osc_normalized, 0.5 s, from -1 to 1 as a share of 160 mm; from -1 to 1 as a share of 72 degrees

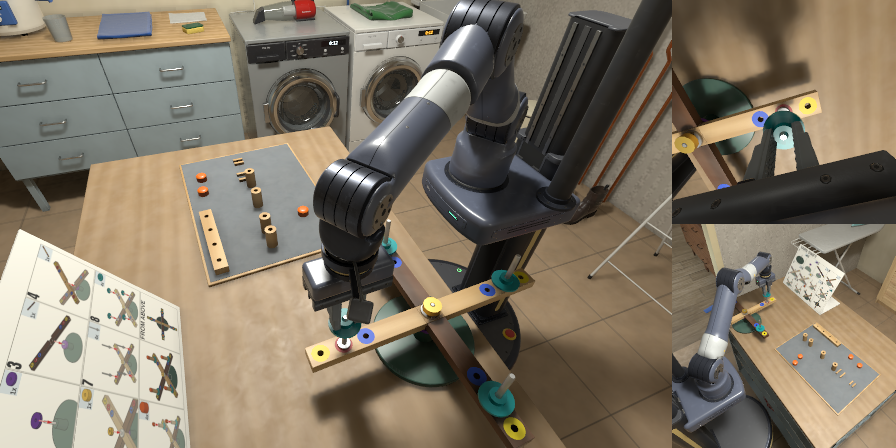R 566 349 163, 0 0 -100, 100 5 0, 22. Base. Camera 696 637 636, -26 -69 -67, -94 34 2

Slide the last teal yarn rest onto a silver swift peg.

[-0.003, 0.000, -0.239, 0.000, 0.000, 0.000, 1.00, 0.000, 0.000, 0.000]
